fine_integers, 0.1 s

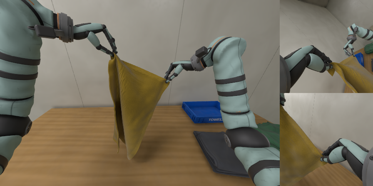R 551 -115 486, -2 58 -82, 92 33 21, 0, tips 12 32 105, 18 41 105, 4 45 107. L 502 92 601, 35 -54 -76, -48 60 -65, 0, tips 13 -30 105, 19 -42 105, 4 -41 106. Base. Head 0 18. Camera 154 0 607, 91 0 -42, 0 -100 0
55101,-11539,48565,-14838,-22601,-7024,0,1236,3202,10525,1785,4096,10510,422,4495,10682,50201,9162,60052,-8938,26549,-9978,0,1284,-2986,10473,1869,-4167,10536,394,-4144,10609,0,0,0,23,3147

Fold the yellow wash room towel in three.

55968,-11379,49580,-15781,-22970,-7294,0,1680,6446,8860,1500,2097,9447,441,3243,9996,51426,10144,59693,-10473,25747,-9550,0,1669,-6073,8970,1443,-2045,9333,443,-3000,9886,1,-13,1,29,3148
